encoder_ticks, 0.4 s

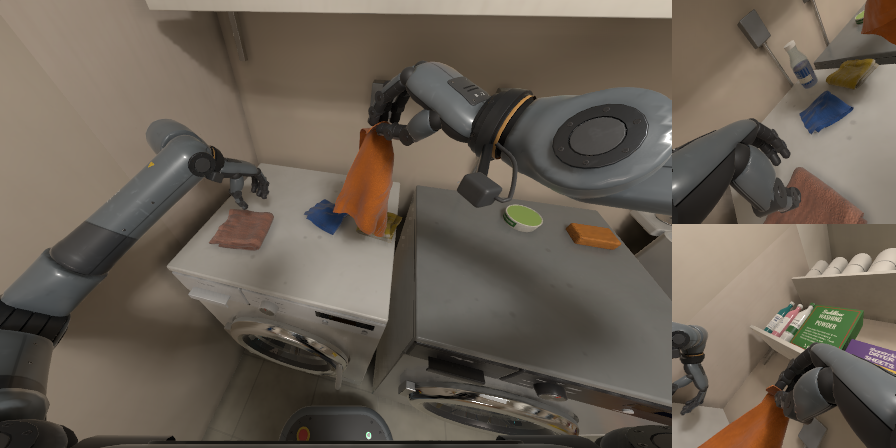R joints 26 127 -12 142 -22 -14 150, 465 -71 1228, 61 43 -66, 55 37 75, 0, tips 18 45 121, 25 61 125, 6 59 125, -13 53 121. L joints 34 57 -20 112 67 -76 8, 602 224 978, -1 0 -100, -82 57 1, 41, tips 16 -18 123, 26 -76 124, 6 -76 124, -15 -76 121. Torso joints 609. Base. Head 0 46. Camera 131 0 1365, 70 0 -72, 0 -100 0
2349,3492,1911,3664,1797,1889,3751,0,18,45,121,25,61,125,6,59,125,-13,53,121,2438,2701,1821,3317,2809,1178,2136,41,16,-18,123,26,-76,124,6,-76,124,-15,-76,121,609,0,0,2048,2048,2570

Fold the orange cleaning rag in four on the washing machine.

2349,3492,1911,3664,1797,1889,3751,0,19,60,114,24,45,119,6,51,121,-13,54,121,2438,2701,1821,3317,2809,1178,2136,41,16,-18,123,26,-76,125,6,-75,125,-16,-76,121,609,0,0,2048,2048,2570
